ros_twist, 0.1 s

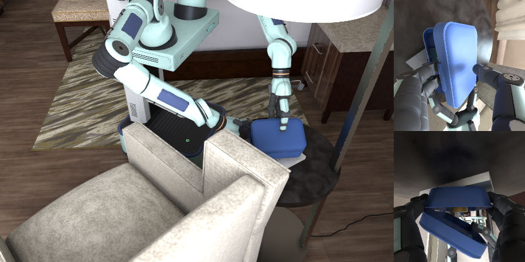R 615 -391 647, 72 37 -59, -42 91 6, 121, tips 0 -75 177, 15 66 179, -15 72 178. L 678 -342 732, 22 -40 -89, 43 -78 46, 57, tips 0 41 176, 15 -39 178, -15 -39 178. Camera 809 -1329 1558, -32 67 -67, 90 43 -1

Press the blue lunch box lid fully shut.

right_twist: {linear: {x: 0.000, y: 0.000, z: 0.000}, angular: {x: 0.00, y: 0.00, z: 0.00}}
right_gripper: {position: 0.106}
right_thumb: {thumb_x: 0.000, thumb_y: 0.000, thumb_z: 0.000}
right_index: {index_x: 0.000, index_y: 0.000, index_z: 0.000}
right_middle: {middle_x: 0.000, middle_y: 0.000, middle_z: 0.000}
left_twist: {linear: {x: -0.038, y: 0.073, z: -0.079}, angular: {x: 0.13, y: 0.07, z: 0.00}}
left_gripper: {position: 0.058}
left_thumb: {thumb_x: 0.000, thumb_y: 0.000, thumb_z: 0.000}
left_index: {index_x: 0.000, index_y: 0.000, index_z: 0.000}
left_middle: {middle_x: 0.000, middle_y: 0.000, middle_z: 0.000}
